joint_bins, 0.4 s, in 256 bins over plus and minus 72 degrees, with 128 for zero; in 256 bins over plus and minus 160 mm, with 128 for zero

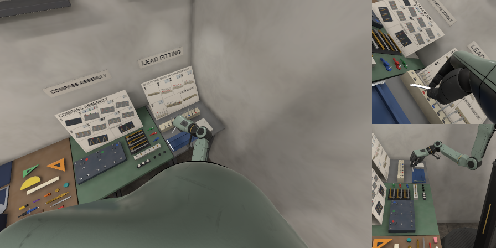R joints -2 1 100 57 -67 -79, 569 204 914, 37 35 -86, 27 85 46, 0, tips 20 47 148, 22 66 150, 8 54 76, -13 52 67. Torso joints 721. Base. Head 14 56. Camera 99 18 1689, 54 14 -83, 25 -97 0

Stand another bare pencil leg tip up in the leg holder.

127 132 118 145 112 74 1 128 128 128 128 128 128 128 128 128 128 128 128 128 128 128 128 128 128
